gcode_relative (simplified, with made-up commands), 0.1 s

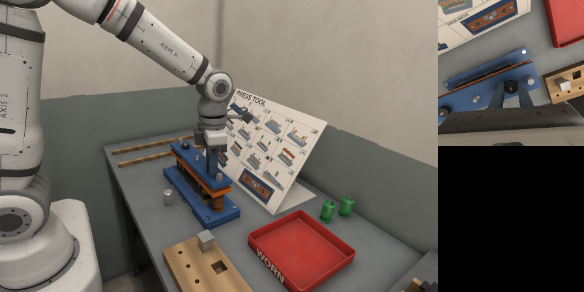R 482 -36 142, 1 0 -100, -29 -96 0, 25. Base. Camera 187 -529 490, 48 76 -44, 85 -52 4

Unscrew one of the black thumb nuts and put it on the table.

G91 G1 X0.0 Y0.0 Z0.0 A0.0 B0.0 C0.0 S39.6
